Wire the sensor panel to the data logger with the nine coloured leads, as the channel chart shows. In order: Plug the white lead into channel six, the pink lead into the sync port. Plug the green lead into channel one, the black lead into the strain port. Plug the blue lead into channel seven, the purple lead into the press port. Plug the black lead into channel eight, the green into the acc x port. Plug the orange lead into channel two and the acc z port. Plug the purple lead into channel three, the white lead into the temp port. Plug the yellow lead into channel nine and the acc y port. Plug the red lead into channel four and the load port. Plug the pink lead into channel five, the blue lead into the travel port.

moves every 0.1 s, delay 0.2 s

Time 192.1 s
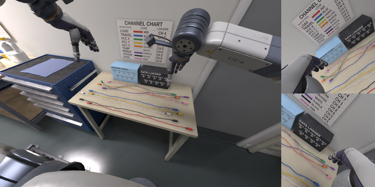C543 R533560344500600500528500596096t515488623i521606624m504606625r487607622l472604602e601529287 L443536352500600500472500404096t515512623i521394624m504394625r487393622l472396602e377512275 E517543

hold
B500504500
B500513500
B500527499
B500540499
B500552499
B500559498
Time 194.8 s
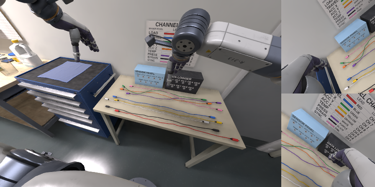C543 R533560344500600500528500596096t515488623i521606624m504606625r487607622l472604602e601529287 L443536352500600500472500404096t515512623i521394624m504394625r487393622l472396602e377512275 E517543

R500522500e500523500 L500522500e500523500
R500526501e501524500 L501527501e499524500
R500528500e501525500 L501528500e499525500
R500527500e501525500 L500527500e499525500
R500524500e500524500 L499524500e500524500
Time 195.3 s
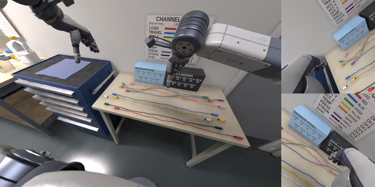C543 R533562344500600500528500596096t515488623i521606624m504606625r487607622l472604602e601528287 L443538352500600500472500404096t515512623i521394624m504394625r487393622l472396602e377511275 E517543

R500523500e500523500 L500523500e500523500
R500523500e500523500 L500522500e500523500
R500522500e500523500 L500522500e500522500
R500522500e500522500 L500522500e500522500
R500521500e500521500 L500522500e500522500
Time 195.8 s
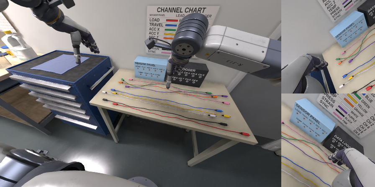C543 R533562344500600500528500596096t515488623i521606624m504606625r487607622l472604602e602530287 L443538352500600500472500404096t515512623i521394624m504394625r487393622l472396602e377513275 E517543

R500521500e500521500 L500522500e500522500
R500521500e500522500 L500521500e500522500
R500522500e500522500 L500521500e500522500
R500520500e500521500 L500520500e501521500
R500516500e499519500 L500516500e502519499
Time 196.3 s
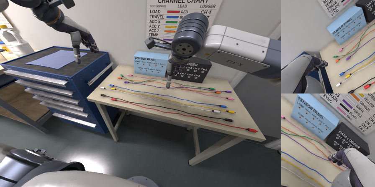C543 R533562344500600500528500596096t515488623i521606624m504606625r487607622l472604602e602529287 L443538352500600500472500404096t515512623i521394624m504394625r487393622l472396602e376512275 E517543

R500509500e499513500 L500510500e502512499
L500503500
hold
hold
hold
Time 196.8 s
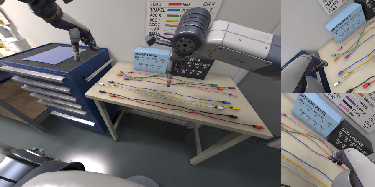C543 R533560344500600500528500596096t515488623i521606624m504606625r487607622l472604602e601529287 L443536352500600500472500404096t515512623i521394624m504394625r487393622l472396602e377512275 E517543

hold
E498499
E482490
E458475
E437463
E435462
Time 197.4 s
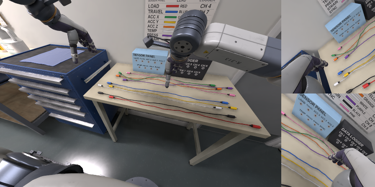C542 R529561345500600500525500597096t515488623i521606624m504606625r487607622l472604602e600529290 L439537350500600500475500403096t515512623i521394624m504394625r487393622l472396602e376512271 E515542

E454473
hold
hold
hold
hold
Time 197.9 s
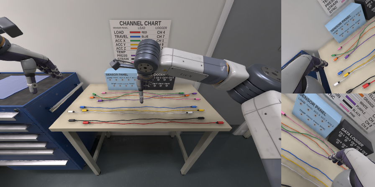C533 R500564347500600500500500600096t515488623i521606624m504606625r487607622l472604602e582532311 L411540329500600500500500400096t515512623i521394624m504394625r487393622l472396602e370515237 E500534

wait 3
Li499500500m500508500r500503501
Li497500500m500530494r500525500l501510505
Li495500500m501553474r501555484l504540505
Li495500500m502552453r502560458l507562484
Lm502532456r502540446l506553457
Ll503526455
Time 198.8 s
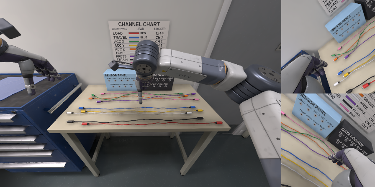C533 R500564347500600500499500600096t515488623i521606624m504606625r487607622l472604602e581533312 L411540329500600500500500400087t515512623i518395624m504425618r488420621l473409608e369515236 E500534

Lm501501492l500504472
Lm500500498r501500495l500499491
Ll501499496
Lr500500499l501500498
hold
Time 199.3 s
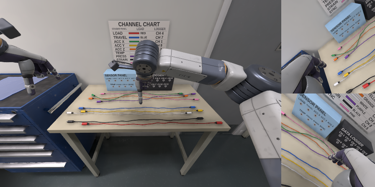C533 R500564347500600500499500600096t515488623i521606624m504606625r487607622l472604602e581533312 L411540329500600500500500400072t515512623i515395624m506456575r490460567l478461562e369515236 E500534

Rm500499500
Ri498500500m500488501r500494501l500499500
Ri496500500m500457488r500467498l502482507
Ri495500500m502442464r502438474l505451500
Rm502455454r502444453l507437475
Ri498500500m502479464r503467451l505454453
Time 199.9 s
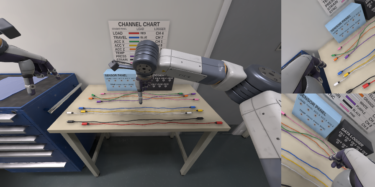C533 R500564347500600500499500600088t515488623i518605624m504578621r487586622l473595607e581533312 L411540329500600500500500400072t515512623i515395624m506456575r490460566l479461560e369515236 E500534

Rr502492471l503482460
Rm500498493l500499479
Rm500499496l501500496
Rr500501496l501501496
hold
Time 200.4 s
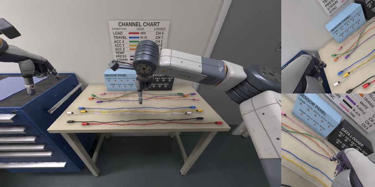C533 R500564347500600500499500600072t515488623i516605624m506544577r490539570l478538562e581533312 L411540329500600500500500400072t515512623i515395624m506456575r490460566l479461560e369515236 E500534

Rt500502501i500498501l500501498 Lt500498501i500504501
Rt500512501i499489501 Lt500488502i500517499
R500499500i499489501 L500499500i500517498
Rt500513501i500487499 Lt500487501i500514493
Ri500487490 L500499500i501513484
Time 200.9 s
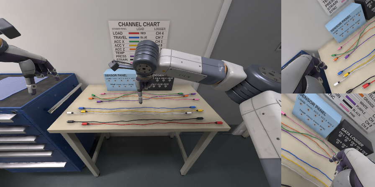C533 R500564347500600500499500600063t515493624i515598625m506543575r490540567l479539560e581533312 L411540329500600500500500400061t515507624i515406625m506456575r490460566l479461560e369515236 E500534

Rt500503498i501486484 Li501511486
Rt500506493i501489484 Lt500499497i501510490
Rt500510486i501491491 Lt500495493i501509497
Rt500511483i501490497 Lt500490486i500505500
Rt500510487i501489500 Lt501489483i501505500
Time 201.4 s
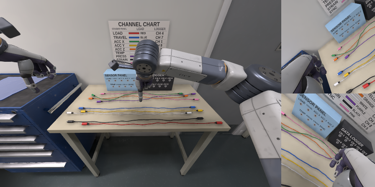C533 R500564347500600500499500600038t516507622i516577609m506543575r490540566l479539560e581532312 L411540329500600500500500400040t515496624i516425608m506456575r490460566l479461560e370515236 E500534

Rt501511494i501495500 Lt501490487i501505500
Rt502511498i501496500 Lt501491494
Rt501505500m500500499 L496500500500499500500t501489498i500503500
Rt500504498i501491496m500500497r500500498l500500498 L491501501501497499500t500498499i500502499m500500499
Rt500501500i500499500m500501500r500500499l501500500 L484503501501495497500t500493498i501508497m500500497r500499498l500499498
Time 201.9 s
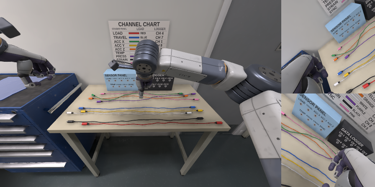C533 R500564347500600500499500600016t517524607i518567608m506543575r490540566l479539560e581532312 L411540329500600500500500400020t517480607i518434608m506456574r490460566l479461560e370515236 E500534

Rt500502500m500500501l500500501 L477505502502493496500t500499500i500500501m500501500r500499500l500499500e493514493
Ri500501501l500500501 L470508502502491495500t501497501i500498501m500500501r500500501l501500500e492517492
Rt501508497i501492497m500500498r500500498l500500498 L465510503502489495500t500499501i499497501r500500501l500501501e491520491
Rt500502500i499501500m500501500r500500501l501500500 L461515503502487494500t500498500i499498500e489526493
Ri499503501l500500501 L459520504501486493500e489529495
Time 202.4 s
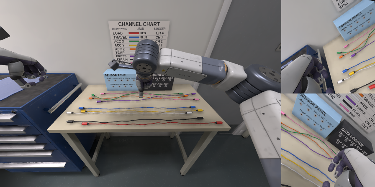C533 R500563347500600500499500600012t517527606i518564607m506543574r490540565l479539560e581532312 L401542330506600503512502401012t517474606i518435608m506457574r490460566l479461560e367520234 E500534

Rm500500502l500500501 L459525505501486492500e489533496
L461531508501486491500e489538498
L465537510500487491500e490541502
L470543513499487491500e492542507
L478547518498488491500e494543514
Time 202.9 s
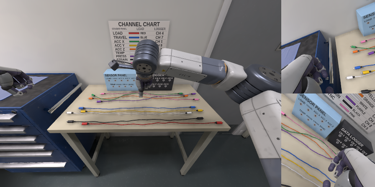C533 R500564347500600500499500600011t517529606i517566608m506544575r490540566l479539560e581532312 L382554333519598508534501406011t517472606i517434608m506456574r490460566l478461560e361536231 E500534

L487550523497490492500
Re499500500 L497551527497492494500e500541527
L507551532496494495500e503537532
L516547538497497498500e507532538
L518544544498503505500e511529545
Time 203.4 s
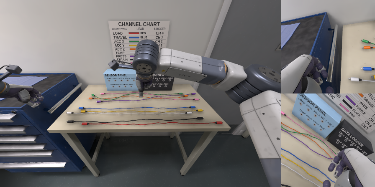C533 R500564347500600500500500600011t517529606i517566608m506543575r490540566l479539560e581532312 L375577343531595508550491414011t517472606i517434608m506456574r490460566l478461560e359558239 E500534

L517542551500509513500e515524549
L517536555501514519500e518516550
L520528556501517522500e522509553
L524519555501518525500e524501551
L527510552502519528500e526496549
